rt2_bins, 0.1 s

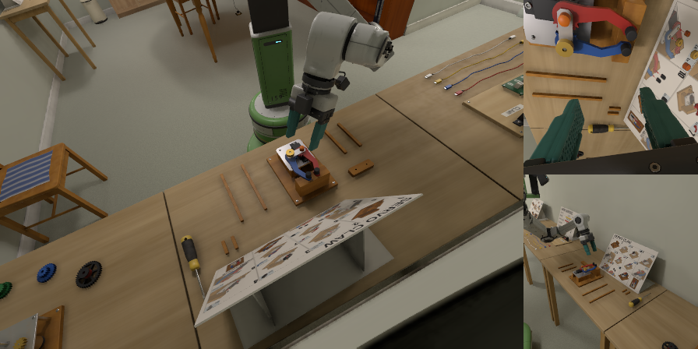R 745 -18 208, 24 -31 -92, 78 63 0, 62. Base. Camera 1150 -99 648, -58 -6 -81, 11 98 -15

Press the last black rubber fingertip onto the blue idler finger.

0 128 128 128 127 128 128 0 128 128 128
